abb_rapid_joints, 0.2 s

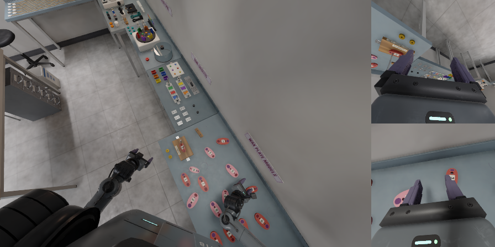R joints -9 37 -70 85 73 -46 -121, 272 -369 79, 58 -53 -62, -68 -73 -1, 58. L joints -52 14 0 128 0 -50 1, 230 292 183, 44 5 -90, 19 97 15, 94. Torso joints 657. Base. Camera 213 18 985, 34 12 -93, 32 -95 0
T_ROB_R: MoveAbsJ [-8.5,37.2,-69.7,84.6,73.2,-46.2,-120.6], vmax, fine, tool0;
T_ROB_R: g_MoveTo 57.7;
T_ROB_L: MoveAbsJ [-51.9,14.1,0.1,127.8,-0.4,-50.2,0.7], vmax, fine, tool0;
T_ROB_L: g_MoveTo 94.0;
Set_torso [657.4];
Set_base [0.0,0.0,0.0];

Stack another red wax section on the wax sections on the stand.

T_ROB_R: MoveAbsJ [-9.6,37.6,-64.0,82.2,71.3,-52.1,-114.7], vmax, fine, tool0;
T_ROB_L: MoveAbsJ [-51.9,14.1,0.2,127.8,-0.4,-50.2,0.7], vmax, fine, tool0;
Set_base [-0.1,0.0,0.0];
